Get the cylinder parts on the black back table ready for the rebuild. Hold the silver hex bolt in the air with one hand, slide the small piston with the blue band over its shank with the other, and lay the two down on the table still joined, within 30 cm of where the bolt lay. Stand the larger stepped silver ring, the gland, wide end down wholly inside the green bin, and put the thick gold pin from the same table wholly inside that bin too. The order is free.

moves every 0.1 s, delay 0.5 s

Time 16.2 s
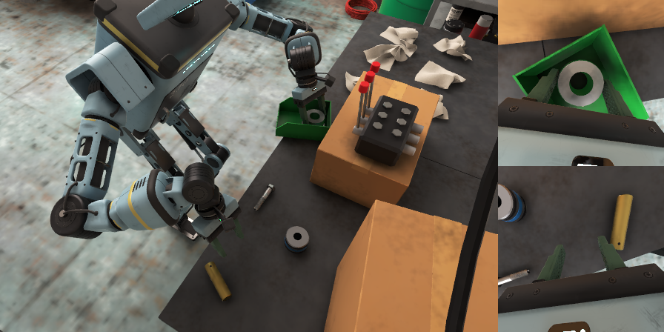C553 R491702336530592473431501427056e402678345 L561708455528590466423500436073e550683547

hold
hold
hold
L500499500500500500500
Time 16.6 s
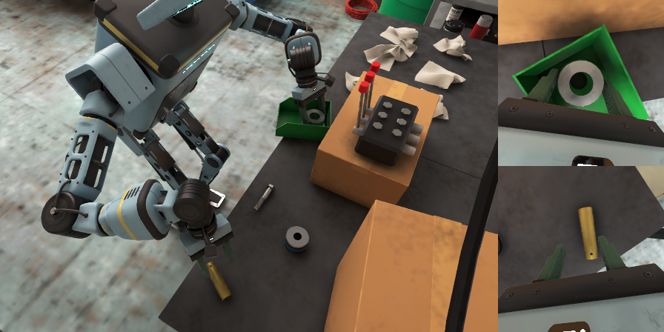C553 R483703323521593469416500446056e399675344 L561708455528590466423500436073e550683547

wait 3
R500508498500500501500 L500500500500500500510
R501516495 L500500500500500500508
R501522495500499501500
R501523495 L500498500
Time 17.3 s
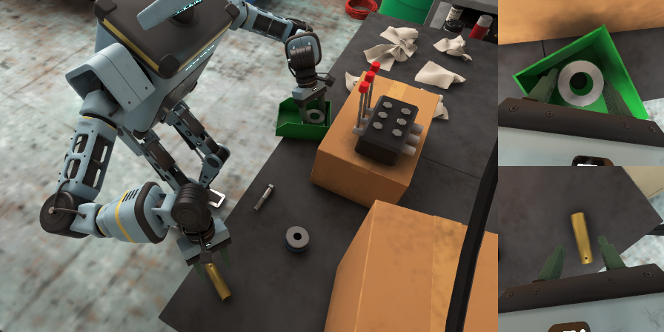C553 R482703321519593468414500450056e398675344 L561708455528590466423500436073e550683547

R501520497 L500490501
R501516498 L499479502
R500509499 L499466505
R500503500 L501459510
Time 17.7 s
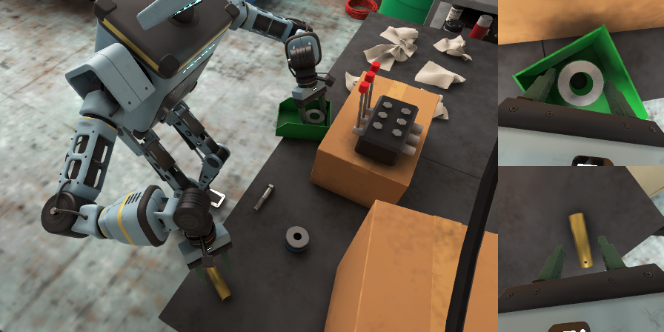C553 R482707319518593468414500450056e398676345 L561708455528590466423500436081e550683547

L507460521501499500500
L513467532501499500529
L517474539500499500500
L518479542
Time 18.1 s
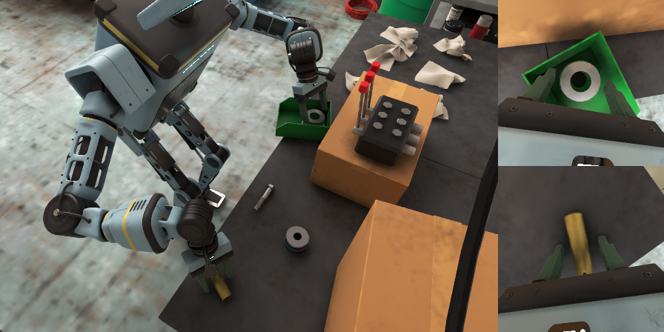C553 R483715318518593468414499449056e398678346 L560701456528590466423500436081e551682546

L518481543
L519482543500499500500
L522483542
L524485541
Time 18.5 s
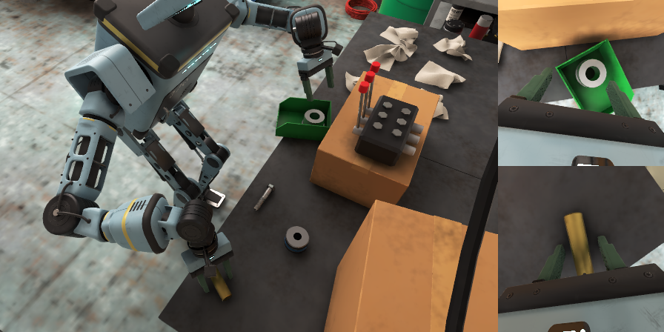C553 R483715318519593468414500449056e397679346 L564685467529590467424500435098e553673551

L530488538500499500500
L536494533
L540503521500499500500
L541510510
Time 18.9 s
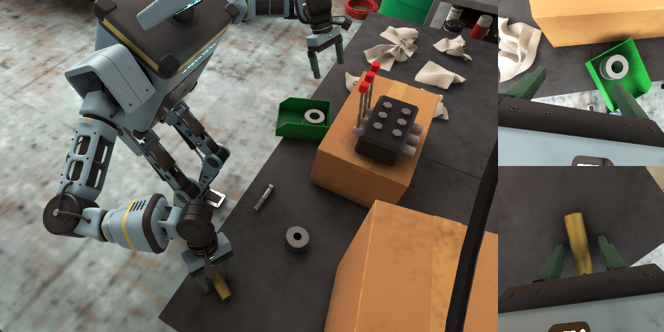C553 R483715318519593468414500449056e397679346 L572676486529590467425500434110e548666568

L534511502501499500500
L524509500
L512505499
hold
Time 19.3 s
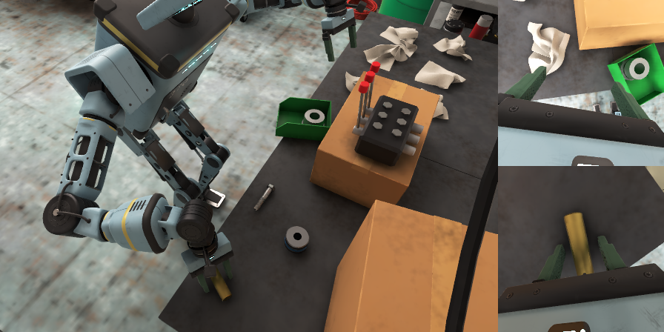C553 R483715318519593468414500449056e397679346 L587672501530590467425500434110e542661580

hold
hold
R500501500500500500460
R500501500500500500460
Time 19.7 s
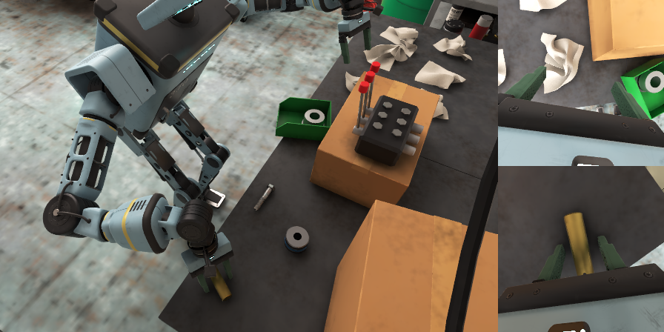C553 R483715318518593468414500449056e397679346 L599676503529590468426500433110e544663577

R499501499500500501460
R499501499500500501467
R499501499
hold
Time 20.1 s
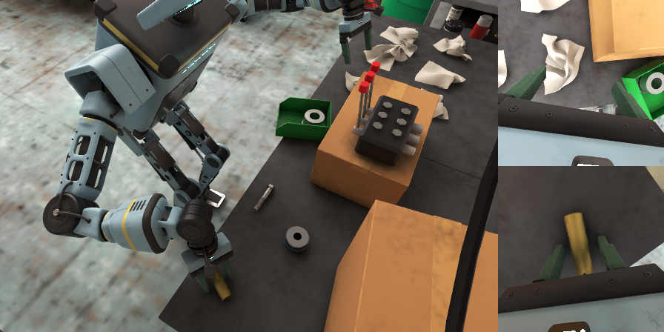C553 R483715318519593468414500449055e397679346 L600676502530590468426501433110e544663576

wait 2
R499490500500499500500
R501477502499497500500
R507462509499492499500
R512457518499488498500
R519462524498485496500
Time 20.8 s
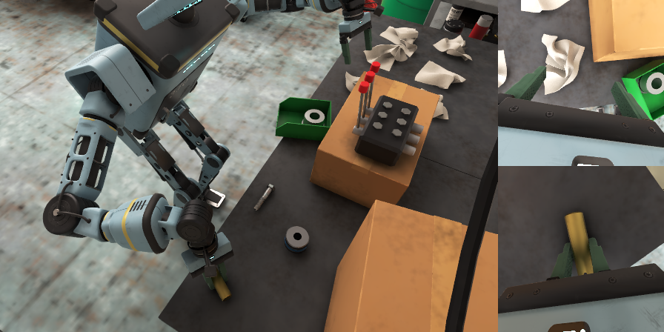C553 R483715318519593468414500449027e397679346 L600676502530590468426501433110e544663576

R523472529498483496500
R525478532498482496500
R526479532497482495500
R525479533497482495500
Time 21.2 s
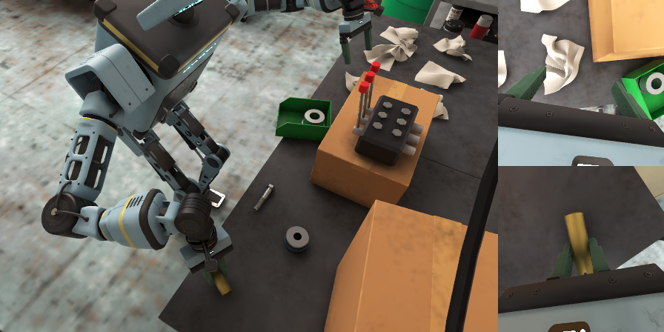C553 R484707320520593469417499444027e398676345 L600676502530590468426501433110e544663576

R525480533498482495500
R525480533498483495500
R525480533498483495500
R524479533498482495500
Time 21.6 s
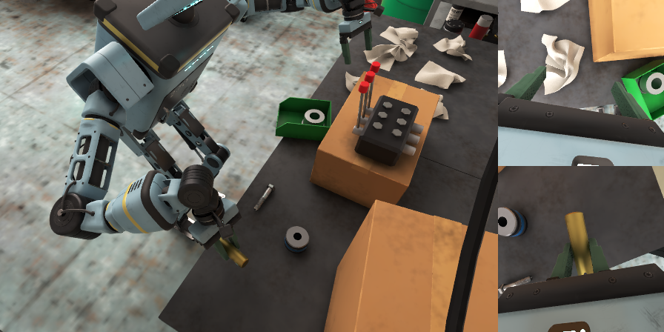C553 R493694332532591473434501425027e405676344 L600676502530590468426501433110e544663576

R524479533498482495500
R524480533498483495500
R524480533498483496500
R524480534498483496500
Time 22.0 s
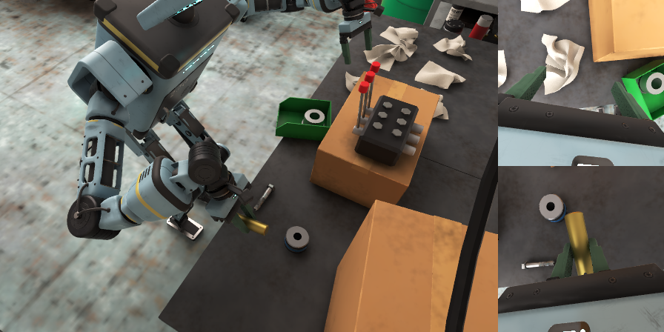C553 R504686346545587480456502410027e414677344 L600676502530590468426501433110e544663576

R524480534498482495500
R523481534498482495500
R522482535498483496500
R521484536497483496500
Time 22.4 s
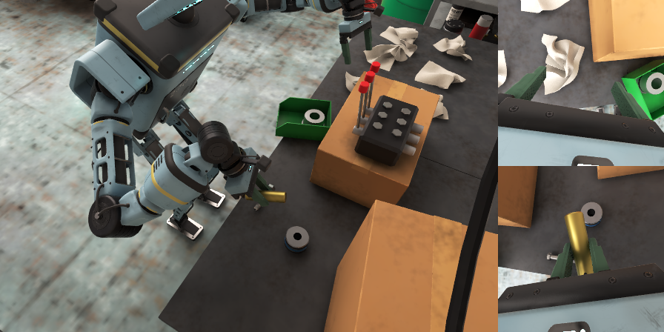C553 R515678360555583490481501402027e426677345 L600676502530590468426501433110e544663576

R520486537497482496500
R518488538498482497500
R517491539498482498500
R516495541497482499500
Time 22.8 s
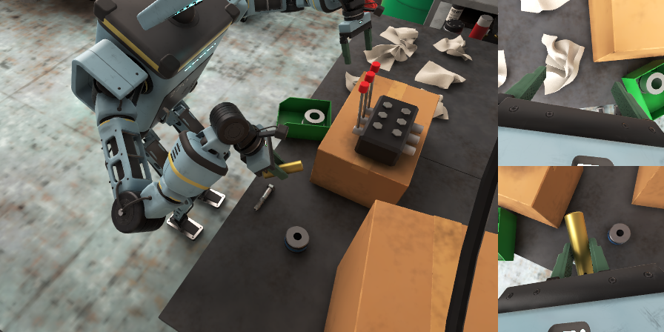C553 R527669377561579505512497401027e442675349 L600676502530590468426501433110e544663576

R515498543497482500500
R512503545497483501500
R509508546497483503500
R506514547497483504500
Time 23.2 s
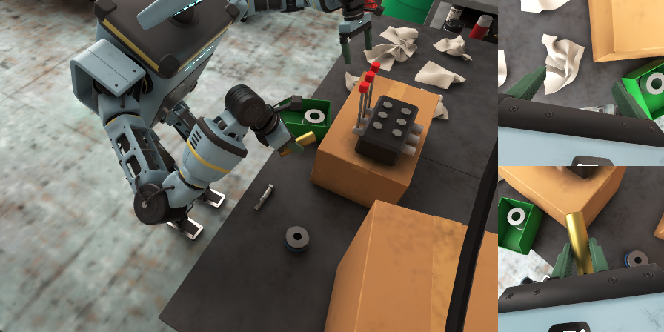C553 R535664391562577516534492406027e452673352 L600676502530590468426501433110e544663576

R503519547496484505500
R499524546496486506500
R497528544496487507500e519508527
R495530543496487508500
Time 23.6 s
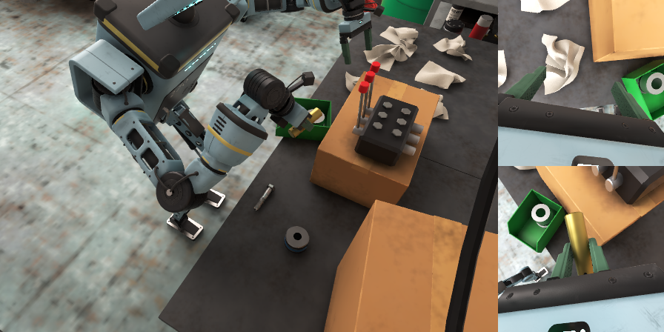C553 R542664410555579529558488420027e464671360 L600676502530590468426501433110e544663576

R495530542495488508500
R495528541495489507500
R496526538496489506500
R496520530497491505500
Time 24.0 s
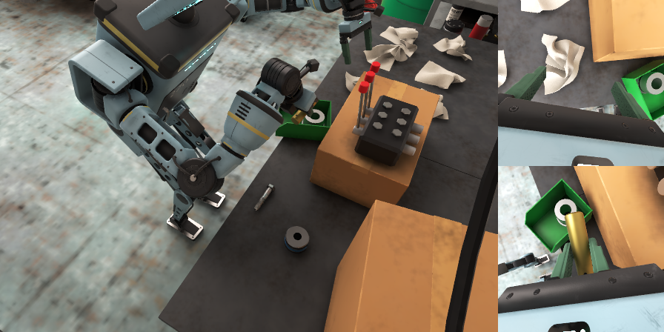C553 R544672430540584535577490437027e474671370 L600677502530590468426501433110e544663576

R497514521498494504500
R498506510
R499501503
hold
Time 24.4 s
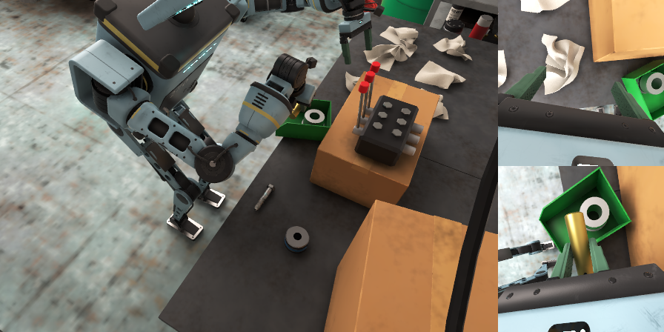C553 R542686449523591535588496452027e482674382 L600676502530590468426501433110e544663576

hold
R499506501501499500500
R498516503501498500500
R498528503
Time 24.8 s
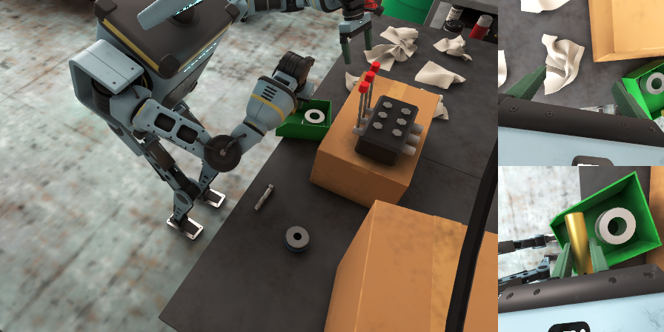C553 R541693459514593533592500461027e485675390 L600677502530590468426501433110e544663576

R499535501
R499534500
R500526500
R500519500
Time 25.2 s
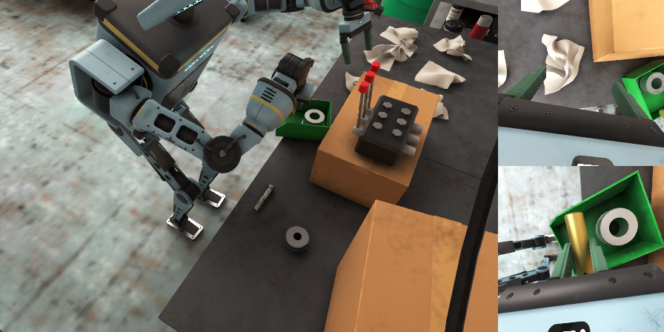C553 R541696459514593534593500462027e485675390 L600676502530590468426501433110e544663576

R500513500
R499506500
hold
hold
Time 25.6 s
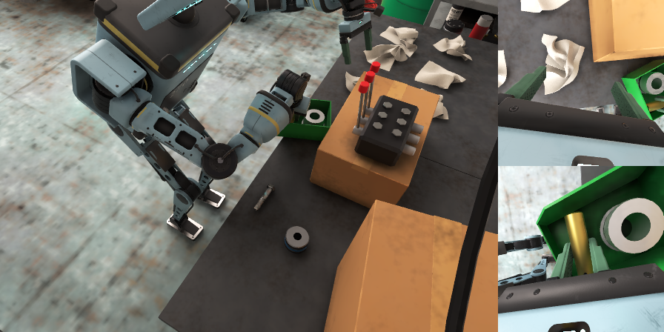C553 R541710460513593534593500463027e482683390 L600677502530590468426501433110e544663576

hold
R500499500500500500500
hold
hold
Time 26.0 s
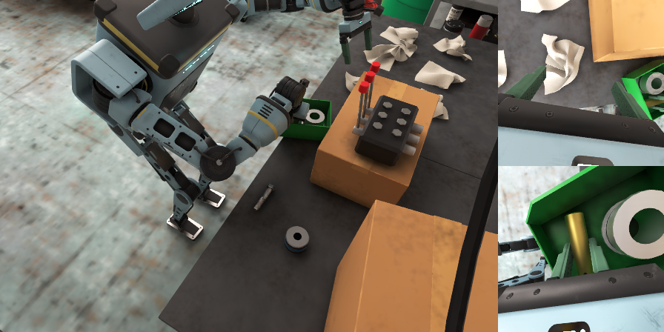C553 R541715460514593534593500463027e480685390 L600676502530590468426501433110e544663576

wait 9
R500500500500500500511
hold
hold
hold
hold
hold
L499500499500500500460
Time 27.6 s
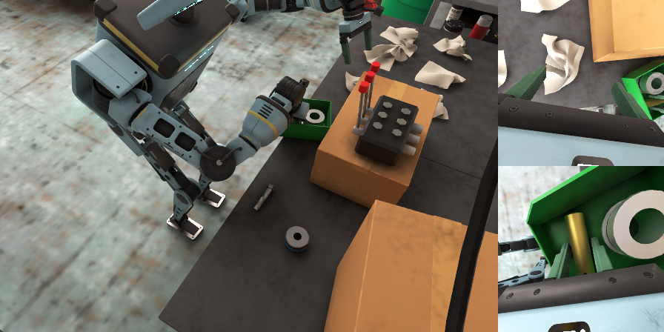C553 R541715460514593534593500463038e480685390 L600676502530590468426501433110e544663576

R500491499 L492501492500502500460
R499479497501501500500 L483502483500506500460
R499465495501502500500 L473503474500510500460
R499457492500504499500 L466504467501513500500
R495460481500508498500 L462504463501514500500
R492471466501512498540 L461504462500514500500
R490486456502515497540 L461505461500515500500
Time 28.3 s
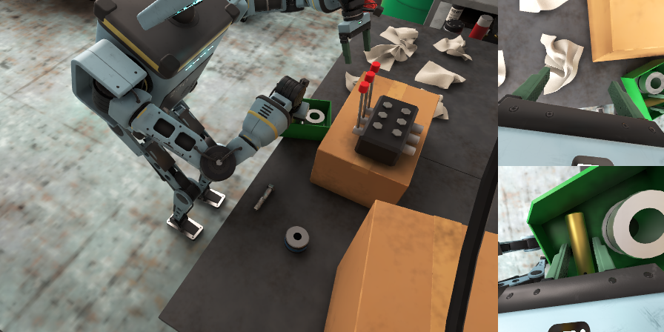C553 R541714460514593534593500463038e480685390 L598677501529590468425501434092e545663576

R488499452502517497540 L462506460501515500500
R488505451502517497535e465515466 L465507459501515500500
R489505450502517496500 L466508458501515500500
R489506450502517497500 L468509457501515500500
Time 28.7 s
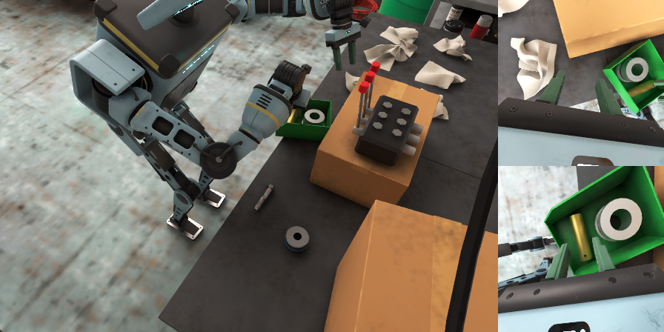C553 R539697455518592534590499456038e482678385 L584678488524590464415501448052e547666570

R490506450502517497500 L469509456500515500500
R493505451502517497500 L470510456500514500500
R495505450502518496500 L472511455501514500500
R497505450502518496500 L473511455501515500500
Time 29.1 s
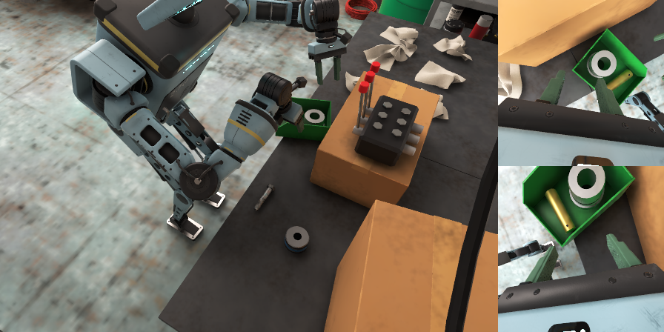C553 R534695432532590530574496433096e465682367 L566681468514591460404502471052e553672554

R499505450502517497500 L474512455500515500500
R501504450502517497500 L475512454500514500500
R503504450501518496500 L476512454500514500500
R504504450501517496500 L476512454500514500500
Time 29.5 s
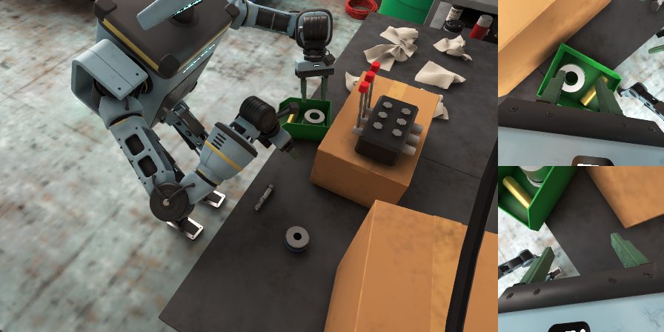C553 R530697413542587524557495418096e453684358 L554685451507591459401503490052e555674540

R506504450502517497500 L477513454500514500500
R507504450502518497500 L477513454500514500500
R508504451501518496500 L477513454500514500500
R507504452501517496500 L478513455500514500500
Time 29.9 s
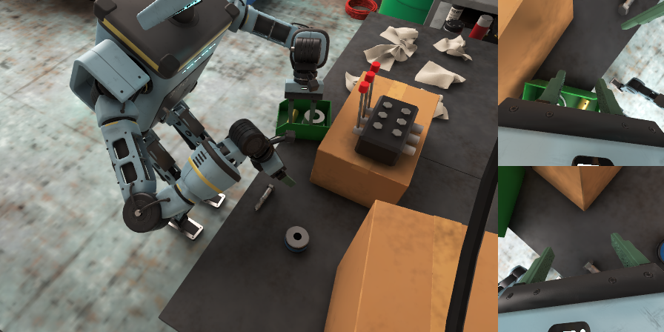C553 R529699391552584514533495406096e438685352 L542690431497592460401503513052e554677520

R506504454501516497500 L479512458500513500500
R505503463501513497500 L483509466500510500500
R504501474501509498500 L488507476500507500500
R502500487500505499500 L495503488500504499500
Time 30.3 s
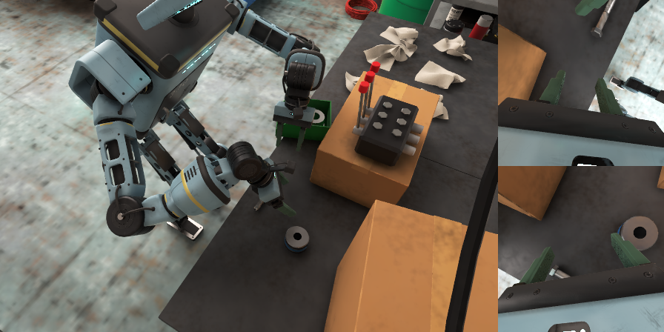C553 R531700369559581502507497400096e430685349 L531696411489592462406502534052e549676501

R501500496
L501500500499500500500
hold
R500501500 L500501500
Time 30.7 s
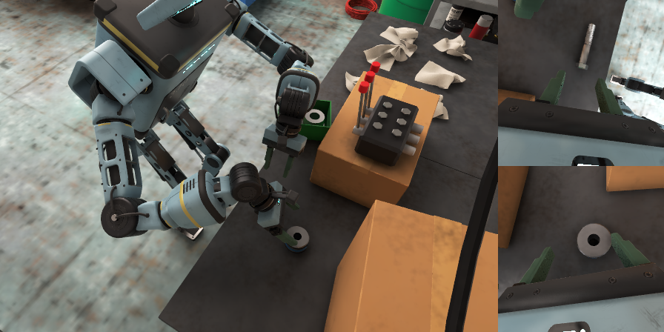C553 R534702348562578489482500402096e428685349 L522702392481592466415502552052e540673483

R502507499 L500507501501500500500
R504514498500501499500 L499516502
R505519498 L499521501501499499500
R504521499500501500500 L499523499
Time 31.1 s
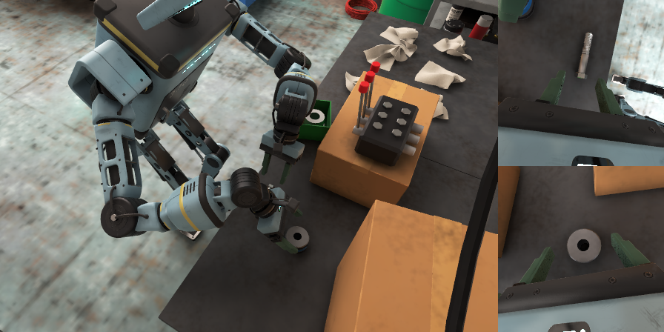C553 R534702346562577487479500402096e428685349 L521702390481592467416503554052e539673482

R503518500 L499521498
R503516499 L499517498
R502510499 L499511499
hold
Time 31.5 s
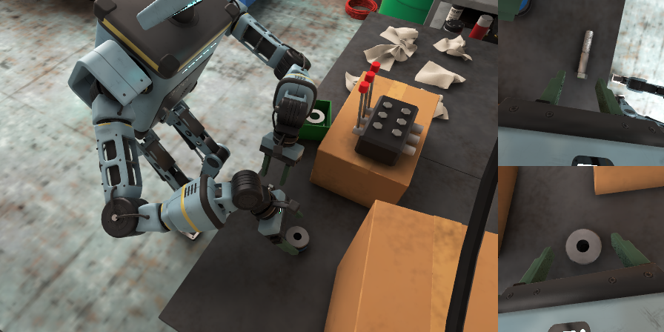C553 R535705346562577486479500402096e428686349 L520705390481593467416502554052e539675482

hold
hold
R500500500500500500460 L500500500500500500460
R500500500500500500460 L500500500500500500460
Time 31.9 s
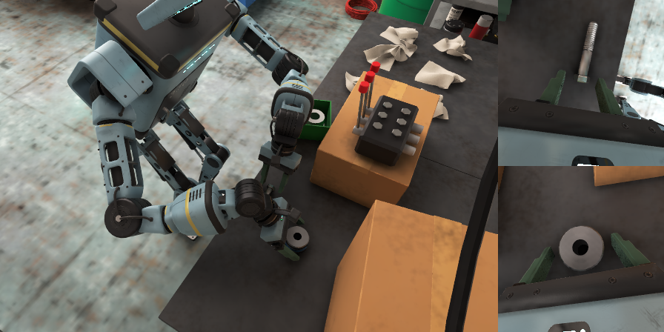C553 R537713345562577486478500403096e428689351 L520714390482593468416502554052e537678483

R500500500500500500460 L500500500500500500460
R500500500500500500460 L500500501500500500468
R500500501500500500460
R500500501500500500490
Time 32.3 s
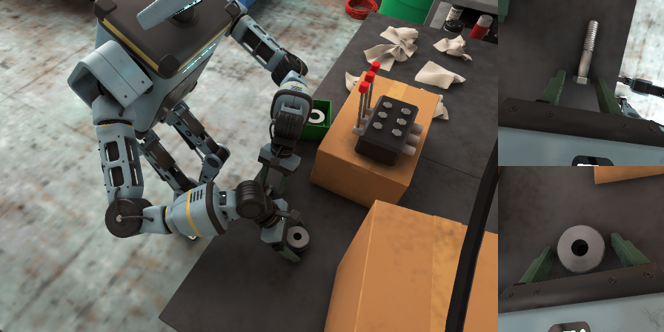C553 R537714345562577486478500403096e428690351 L520715390482593468416503554052e537679483

R500500501500500500490
R500500501500500500490
hold
hold
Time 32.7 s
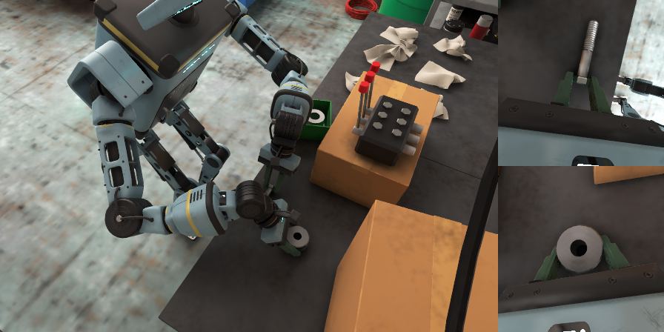C553 R537714345562577486477500403063e428690351 L520715390482593468416503554027e537679483

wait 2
R499488501501500500500 L501489500
R497475501503501501500 L502478500500499500500
R495458501505502500500 L505466499498497497500
R491450502508504501500 L510461498497495494500
R490458503512506502500 L516463495496492492500
R492470503515507502500 L520470493496490490500e503484497
R493481503516508503500 L522477492495490489500
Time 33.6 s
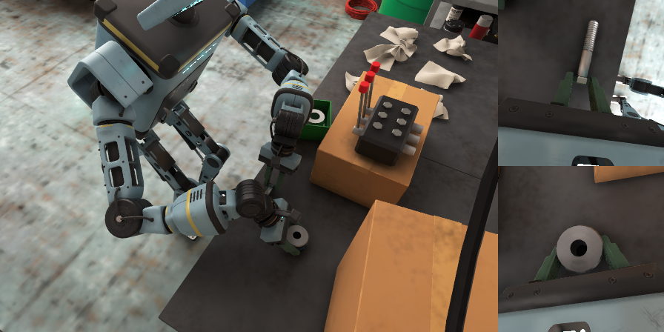C553 R536710346561578487477502403063e428688350 L521711390483593468415503553027e538677482

R493484503516508503500 L521481491495491490500
R493487504516508503500 L518487493497493492500
R494488503516508503500 L513491495498495494500
R493489503517508503500 L507495497498497497500
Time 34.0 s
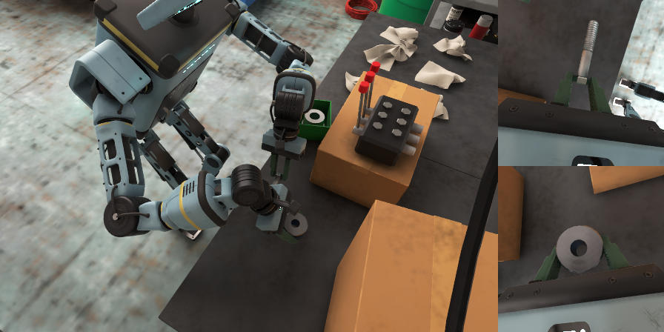C553 R533696347558581495471515406063e430683348 L526697388495593463411513545027e540670482

R493490504516507503500
R493491505516507503500
R493491504516508503500
R492491504516508503500
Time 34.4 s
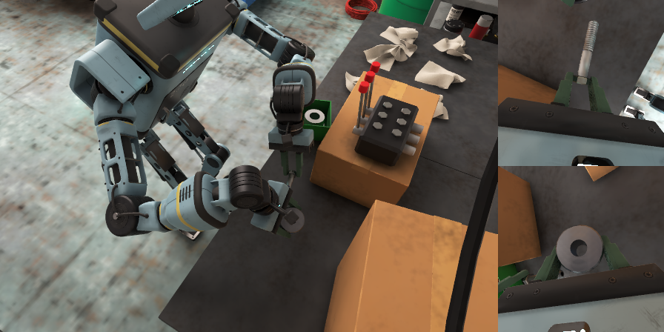C553 R530690348554584509459535416063e432681348 L534690385512590458409527533027e541665480

R492491504516507504500
R492491503516507504500
R493491504516507503500
R492492504517508503500
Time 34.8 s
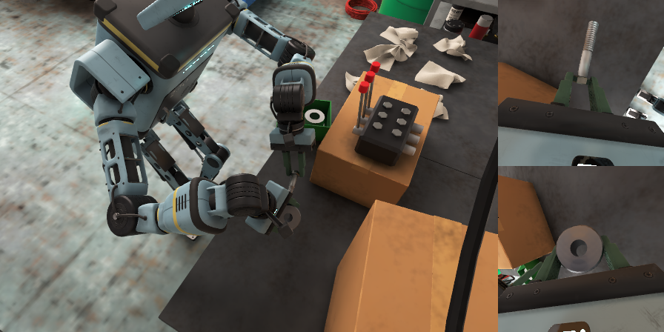C553 R527687350552582524448553433063e433681348 L535690384514589457409529531027e541664480

R492492504517508503500
R492492504516507503500
R492491504516507504500
R492492504516508504500
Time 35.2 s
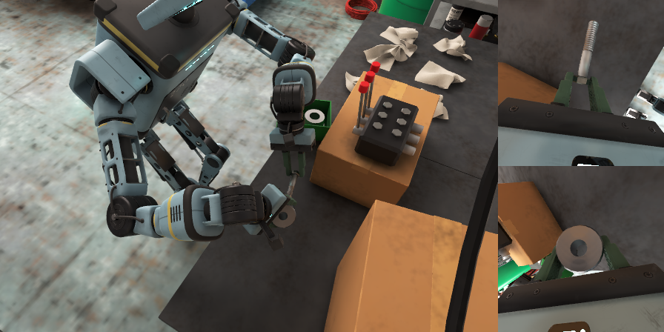C553 R524684352551577538438564454063e432682348 L535690384514589457409529531027e541664480

R492492503516508503500
R492492503517507503500
R493491503517507503500
R493492504516507503500
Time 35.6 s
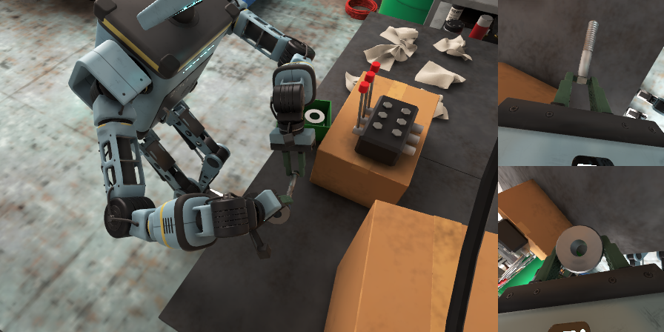C553 R521682353553568550431569478063e430684348 L535690384514589457409529531027e541664480

R493492503515507503500e492510504
R494493502512506503500
R496495502509504502500
R497496501
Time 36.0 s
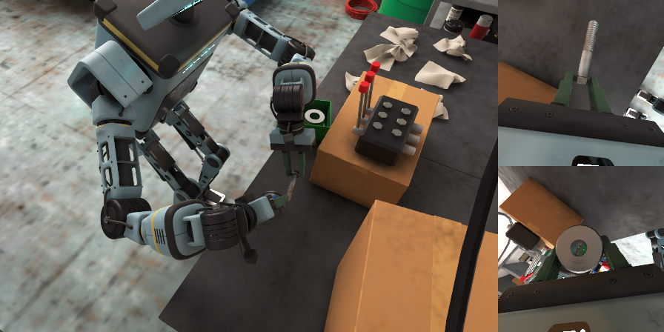C553 R518679355555557560426567504063e426686349 L535690384514589457409529531027e541664480

hold
hold
hold
R507507500501501499500
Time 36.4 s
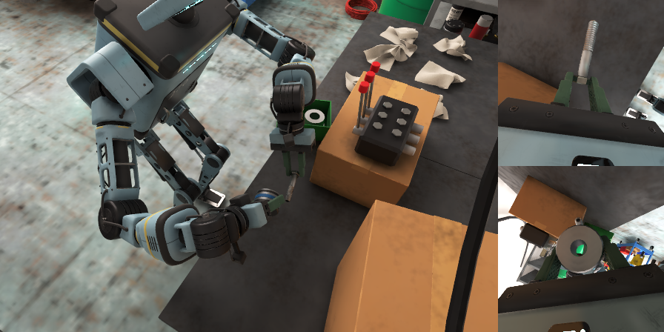C553 R515677356559547565425561524063e423690350 L535690384514589457409529531027e541664480

R515518499
R522528498501501500500 L500500501
R525529498500502500500
R520521504
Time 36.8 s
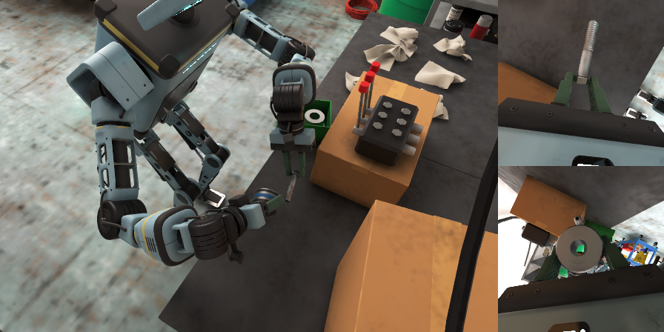C553 R515677356560546566425560526063e422690351 L535690384514589457409529531027e541664480

R513510509
R506502508
hold
hold
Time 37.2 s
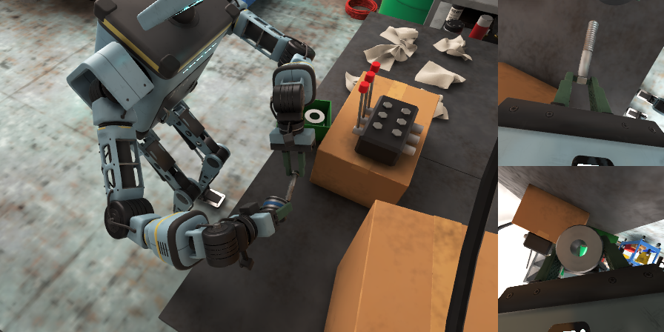C553 R522686355561545566425560528063e426693353 L535690384514589457409529531027e541664480

hold
hold
hold
R499497500
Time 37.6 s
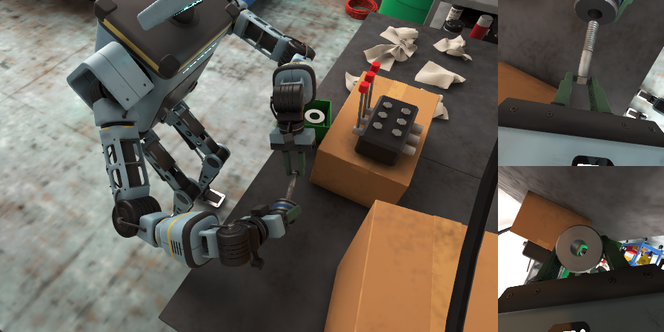C553 R528691358561545565425560528063e430695355 L535690384514589457409529531027e541664480

hold
R499497501
hold
R499498500
R499498500
R501498505
R503497511
R504497514
R504497515501500499500
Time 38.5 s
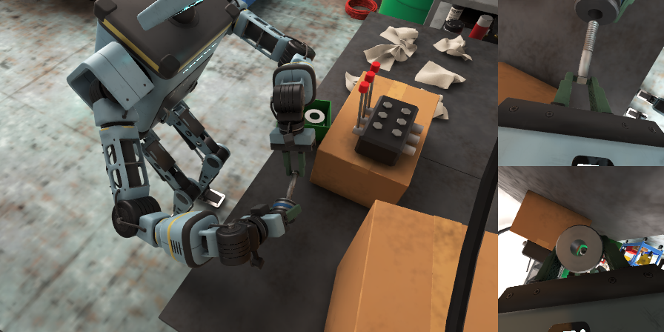C553 R527691358561545565425560528063e429695355 L535690384514589457409529531027e541664480

R506497520
R508496526e506508508
R509495529
R508495528
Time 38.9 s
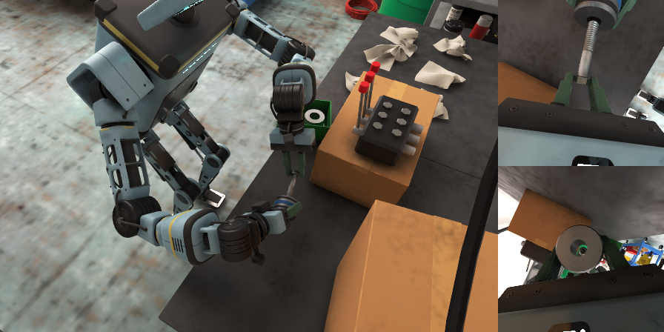C553 R528691361561545565425560528063e429695355 L535690384514589457409529531027e541664480

R506496522
R504497516
R502497508
hold
